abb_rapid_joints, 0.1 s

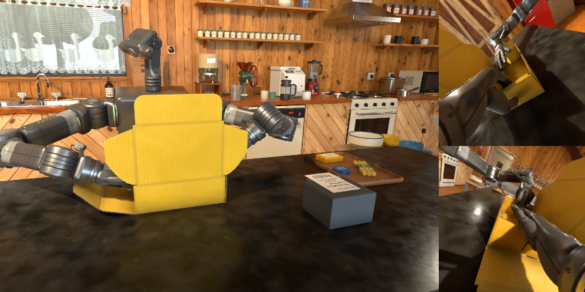R joints 85 47 -76 90 139 -57 -55, 497 -82 11, -17 49 -86, 14 87 47, 30, tips 57 104 74, 27 144 97, 4 153 102, -18 145 97, -40 122 86. L joints 87 47 -64 92 119 -69 -49, 513 118 47, 3 -27 -96, -2 96 -27, 11, tips 15 -35 123, 23 -60 124, 6 -61 124, -10 -44 57, -22 -42 50. Torso joints 177. Base. Camera 1272 -115 353, -92 29 -27, 30 95 1
T_ROB_R: MoveAbsJ [85.3,47.4,-75.7,90.2,138.9,-57.5,-55.3], vmax, fine, tool0;
T_ROB_R: g_MoveTo 29.6;
T_ROB_R: Set_thumb [56.9,103.7,73.9];
T_ROB_R: Set_index [26.6,143.6,97.1];
T_ROB_R: Set_middle [4.3,153.1,102.2];
T_ROB_R: Set_ring [-17.6,145.1,97.5];
T_ROB_R: Set_little [-39.7,122.3,86.1];
T_ROB_L: MoveAbsJ [86.9,47.3,-63.8,92.4,119.2,-69.1,-48.8], vmax, fine, tool0;
T_ROB_L: g_MoveTo 10.7;
T_ROB_L: Set_thumb [15.3,-34.5,123.0];
T_ROB_L: Set_index [23.3,-59.8,124.3];
T_ROB_L: Set_middle [6.2,-60.7,123.5];
T_ROB_L: Set_ring [-10.2,-43.7,56.7];
T_ROB_L: Set_little [-22.2,-42.3,50.5];
Set_torso [176.6];
Set_base [0.0,0.0,0.0];

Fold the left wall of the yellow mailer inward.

T_ROB_R: MoveAbsJ [85.2,47.4,-75.7,90.1,139.0,-57.5,-55.4], vmax, fine, tool0;
T_ROB_R: g_MoveTo 29.5;
T_ROB_R: Set_thumb [56.9,103.8,73.6];
T_ROB_R: Set_index [26.8,143.6,97.1];
T_ROB_R: Set_middle [4.4,153.2,102.0];
T_ROB_R: Set_ring [-17.5,145.1,97.5];
T_ROB_R: Set_little [-39.7,122.2,85.7];
T_ROB_L: MoveAbsJ [83.6,48.5,-60.7,92.1,123.6,-67.2,-51.3], vmax, fine, tool0;
T_ROB_L: g_MoveTo 0.5;
T_ROB_L: Set_thumb [15.6,-37.3,122.4];
T_ROB_L: Set_index [23.2,-59.4,123.9];
T_ROB_L: Set_middle [6.2,-60.5,123.2];
T_ROB_L: Set_ring [-10.0,-42.4,56.0];
T_ROB_L: Set_little [-21.2,-41.3,51.5];
Set_base [-0.1,-0.1,0.0];
